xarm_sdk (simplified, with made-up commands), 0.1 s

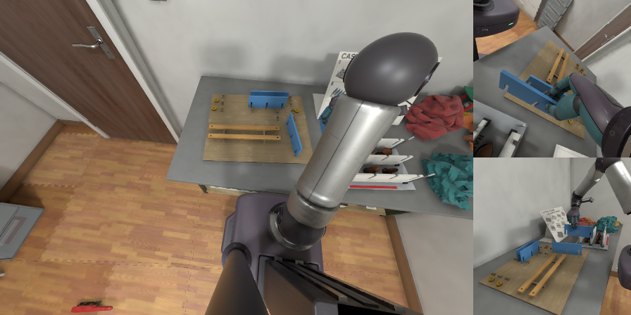R 448 -147 172, 0 0 -100, -11 99 0, 3, tips 15 37 124, 24 55 125, 6 55 125, -10 42 56, -22 42 51. Base. Camera 4 162 671, 44 6 -90, 14 -99 0
arm.set_servo_cartesian([448.3, -146.7, 172.1, 179.9, 0.2, -173.9])
arm.set_gripper_position(26)
arm.move_thumb(14.8, 36.7, 123.9)
arm.move_index(24.3, 54.6, 125.3)
arm.move_middle(5.9, 54.6, 124.9)
arm.move_ring(-10.0, 42.4, 56.0)
arm.move_little(-22.0, 41.7, 50.7)
base.move(0.0, 0.0, 0.0)

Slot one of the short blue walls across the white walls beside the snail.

arm.set_servo_cartesian([406.4, -214.2, 200.0, 179.6, -0.2, -173.6])
arm.set_gripper_position(0)
arm.move_thumb(16.8, 54.3, 117.4)
arm.move_index(22.1, 45.6, 121.7)
arm.move_middle(5.6, 47.1, 121.6)
arm.move_ring(-10.5, 41.9, 56.6)
arm.move_little(-21.5, 41.8, 51.0)
base.move(0.0, -0.1, 0.0)
